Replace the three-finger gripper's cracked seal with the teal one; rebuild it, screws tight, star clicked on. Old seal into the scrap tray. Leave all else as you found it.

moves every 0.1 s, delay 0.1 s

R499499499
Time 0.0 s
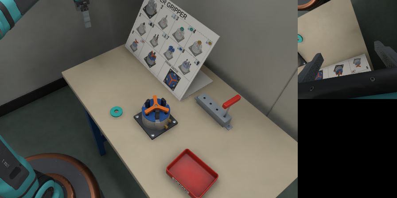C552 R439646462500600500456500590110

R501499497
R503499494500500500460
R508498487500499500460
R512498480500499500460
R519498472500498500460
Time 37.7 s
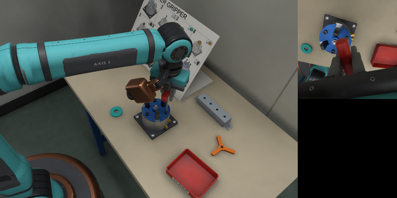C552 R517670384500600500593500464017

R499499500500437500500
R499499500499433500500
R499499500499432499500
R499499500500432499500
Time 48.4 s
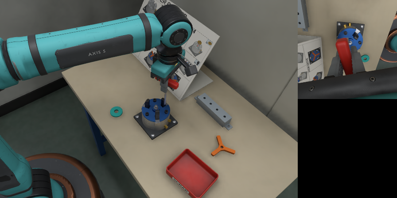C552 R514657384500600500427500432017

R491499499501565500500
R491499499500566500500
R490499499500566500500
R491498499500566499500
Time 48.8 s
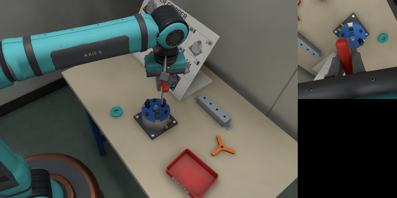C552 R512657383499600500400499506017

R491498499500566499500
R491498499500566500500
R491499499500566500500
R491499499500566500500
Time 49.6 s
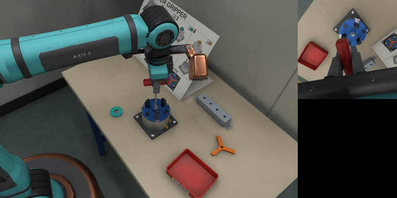C552 R506657383500600500510500600017

R491498499500566500500
R492499499500566501500
R491499499500566501500
R491500499500566501500
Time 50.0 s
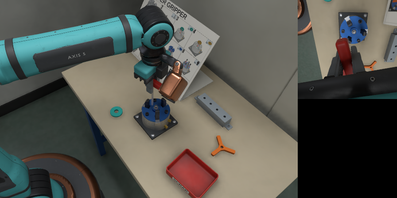C552 R503657382500600500579500562017

R491501499500566500500
R492508499500563500500
R492517500500559500500
R493521500501547501500
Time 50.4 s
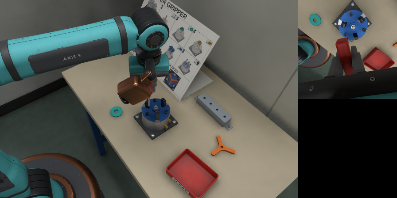C552 R500660382501600500599499489017

R495519500501533501500
R497511499501518500500
R498505499500508500500
hold
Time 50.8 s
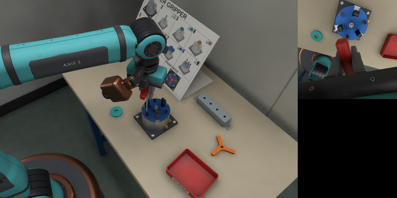C552 R499665382500600501591500459017

hold
hold
R499503499500499500500
R499507499500497500500
R499509499
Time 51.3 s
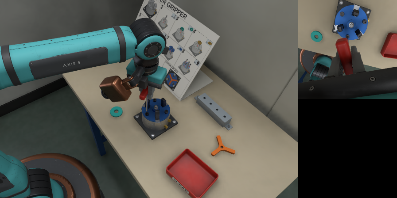C552 R499666382500600500591500459017

R499509500
R499507500
R499506500500499500500
R499504499500493500500
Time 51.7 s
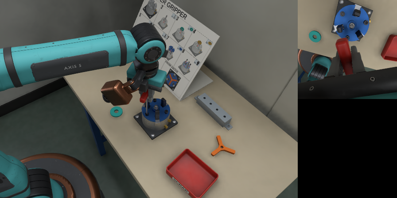C552 R499670382500600500592500461017

R499502499500483500500
R499500499500465500500
R499499500499449500500
R499499500499437500500
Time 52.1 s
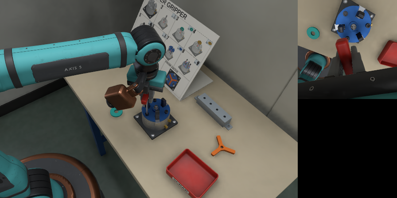C552 R499671382500600501599500487017

R499499500499433500500
R499499499500432500500
R499499499500432500500
R499499499500432500500
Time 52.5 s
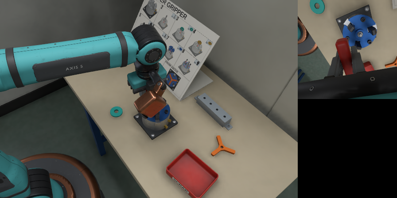C552 R500671382499600500578500563017

R499499500500433499500
R499499500500433499500
R499499500500433499500
R499499499500432500500
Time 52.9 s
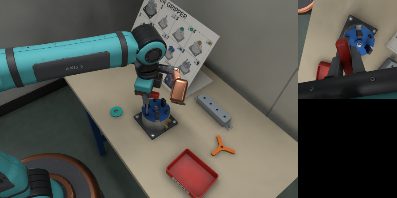C552 R499671382500600499507501600017

R499499499501432500500
R499499499501432500500
R499499500500433500500
R499499500500433500500
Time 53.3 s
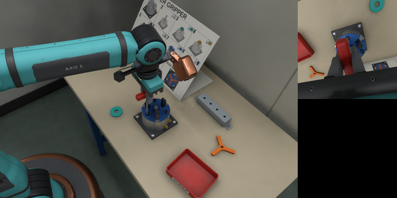C552 R499671382500600500431500572017

R499499500500433500500
R499499499501432500500
R499499499501432500500
R499499500500432501500
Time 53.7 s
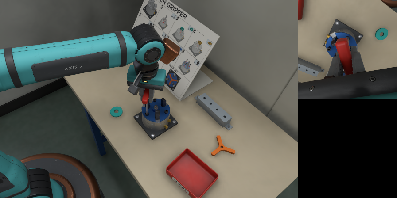C552 R499670382501600500400501498017

R499499500500433501500
R499499500500433500500
R499499500500433500500
R499499500500432500500
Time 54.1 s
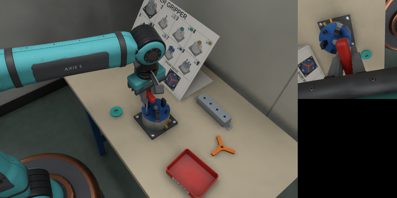C552 R499670382501600501433501426017

R499499500499432500500
R499499500500434501500
R499497500500453500500
R499494500500480500500
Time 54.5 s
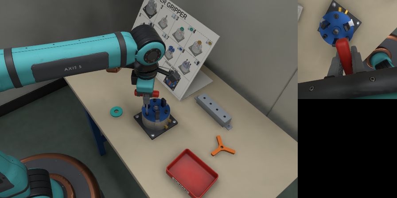C552 R499670382500600501508501400017

R499493500500514500500
R499493500500541500500
R499496500500558500500
R499497500500564500500
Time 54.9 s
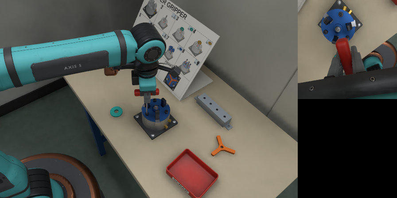C552 R499669382500600500489500401017

R499498499501565500500
R499498499501566500500
R499499499501566500500
R499499500500566500500
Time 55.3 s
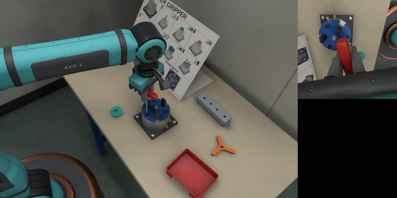C552 R499668382500600500421500438017

R499499500500566500500
R499499500500566499500
R499499499500566499500
R499499499500565499500
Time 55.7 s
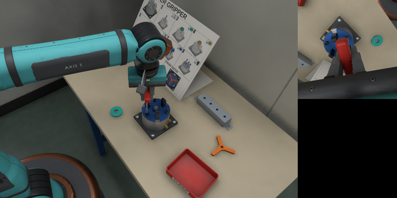C552 R499669382500600500401500514017

R499498499500565500500
R499498500500566500500
R499498500500566500500
R499499500500566500500
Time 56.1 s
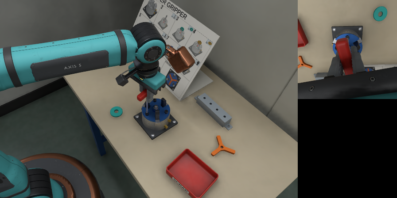C552 R499668382500600501442499581017

R499499500499566500500
R499499500499566501500
R499499500500566501500
R499499499500565500500
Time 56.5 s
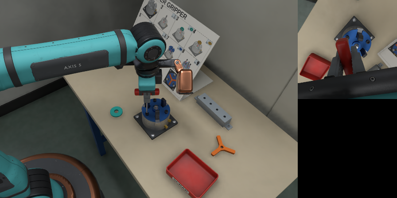C552 R499669382500600500518500598017

R499499499500566500500
R499499499500566500500
R499499500500566501500
R499499500500565501500
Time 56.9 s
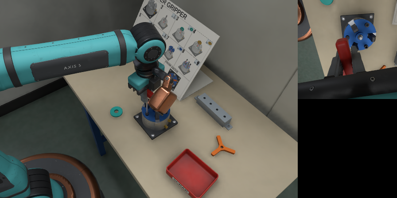C552 R499669382500600501584499555017

R499498500500565501500
R499498500500566501500
R499498500500556500500
R499499500500535500500
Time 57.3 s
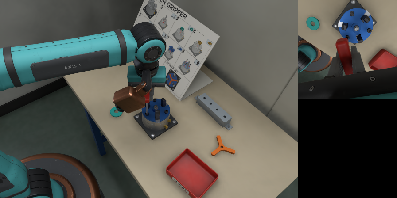C552 R499668382500600500598500478017

hold
hold
hold
hold
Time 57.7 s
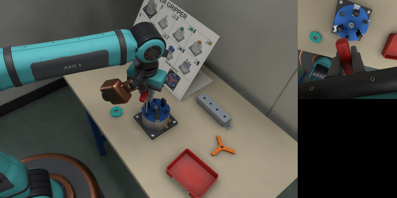C552 R499669382500600500591500459017

R499500500
R499501500
R499503500
R499505499500499500500
R499504499500493500500
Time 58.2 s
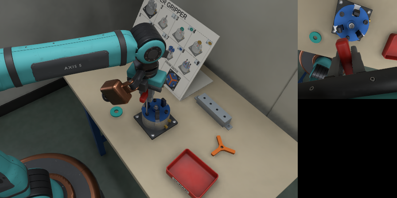C552 R499670382500600500591500459017

R499502499500484500500
R499499500500465500500
R499499500500448500500
R499499500500437500500
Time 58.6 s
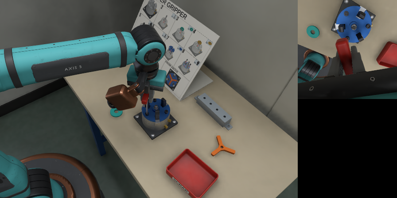C552 R499670382500600500600500494017

R499499500500433500500
R499499500500432500500
R499499500500432500500
R499499500500432499500
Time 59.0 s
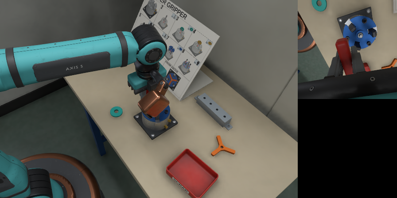C552 R500670382499600500572501569017

R499499500500432499500
R499499499500432499500
R499499499501432500500
R499499499501432500500
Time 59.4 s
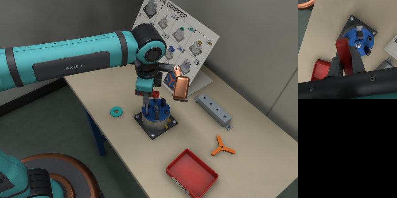C552 R499670382500600500498500600017

R499499500500432500500
R499499500500432500500
R499499500500432500500
R499499499501432500500
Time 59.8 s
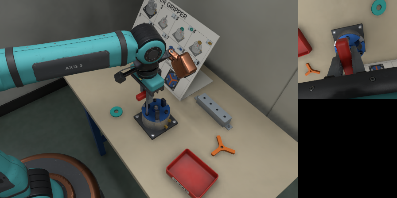C552 R499670382500600499425501566017

R499499499501432500500
R499499500501432500500
R499499500500432500500
R499499500500432500500
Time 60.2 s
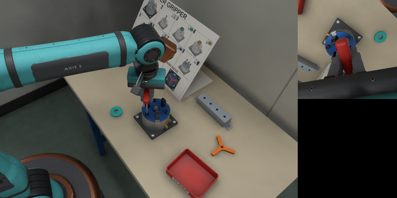C552 R499670382501600500401501489017

R499499500500432501500
R499499500500433501500
R499499500500433501500
R499499500500432500500
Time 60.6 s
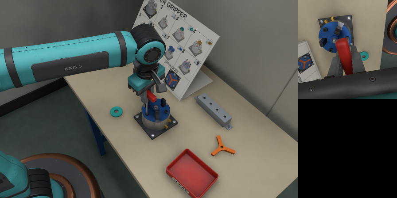C552 R499670382500600500441500419017

R499499500500432500500
R499499500500434500500
R499497500500453501500
R499494500500479501500
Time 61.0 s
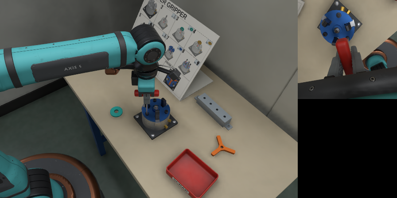C552 R499670382500600501514501401017

R499492500500514500500
R499493500500541500500
R499496500500558500500
R499498500500564500500
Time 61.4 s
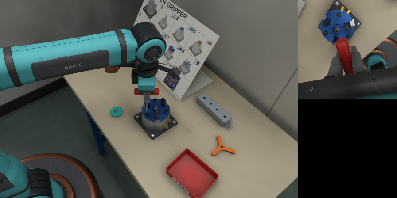C552 R499668382500600500480500402017

R499498499501565500500
R499498499501566499500
R499499499500566499500
R499499500500566500500
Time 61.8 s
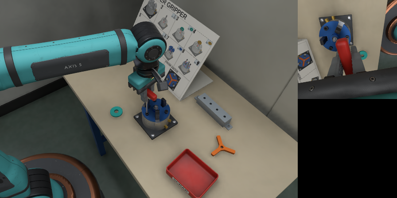C552 R499668382500600500415500447017

R499499500500566500500
R499499500500566500500
R499499500500566499500
R499499500500566499500
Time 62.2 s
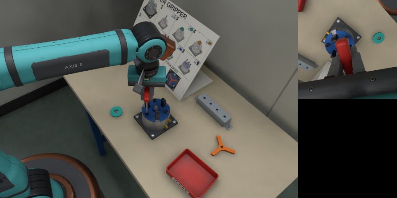C552 R499668382499600500403499524017

R499498499500565499500
R499498499500565500500
R499498499500566500500
R499499500500566500500
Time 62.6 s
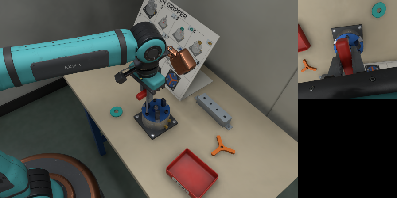C552 R499668382500600500450500587017

R499499500500566500500
R499499500500566500500
R499499499499566501500
R499499499499566501500
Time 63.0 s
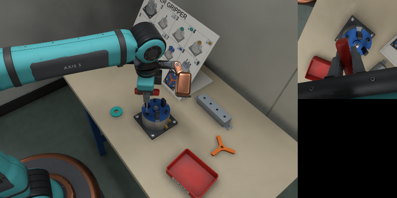C552 R499668382500600501528499596017

R499499500500565501500
R499499500500565500500
R499498500500566500500
R499498500500566501500
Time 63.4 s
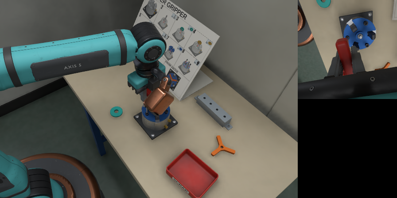C552 R499668382500600500588500547017

R499499500500566501500
R499499500500566501500
R499499499500556500500
R499499499500535500500
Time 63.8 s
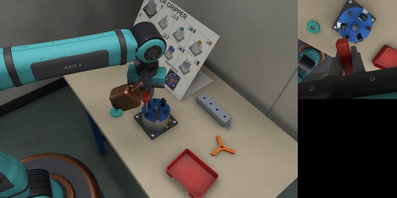C552 R499668382500600500596500470017

hold
R499499500
hold
hold
R499499500
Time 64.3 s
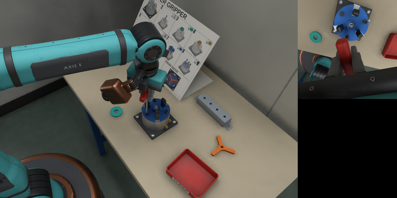C552 R499668382500600500591500459017

R500501500
R500503500
R499505499500499500500
R499504499500493500500
R499502500500483500500
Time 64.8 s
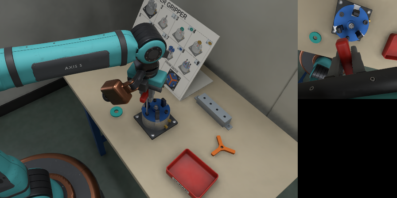C552 R499670382500600500591500459017

R499499500500465500500
R499499500500448500500
R499499499500437500500
R499499499500433499500
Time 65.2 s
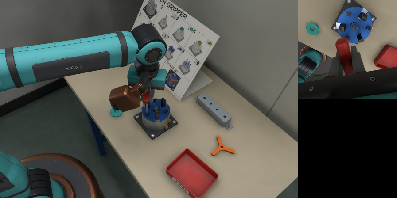C552 R500670382499600500600501504017

R499499500500432499500
R499499500500432499500
R499499500500432499500
R499499500500432499500
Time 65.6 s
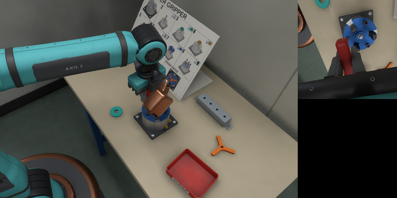C552 R500670382499600500565500576017

R499499500500432499500
R499499500500432500500
R499499499500432500500
R499499499501432500500
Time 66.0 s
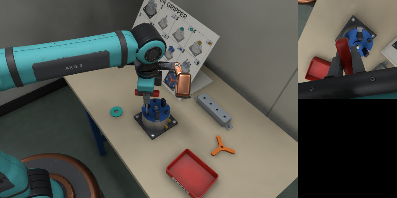C552 R499670382500600499488501599017

R499499499501432500500
R499499500501432500500
R499499500500432500500
R499499500500432500500
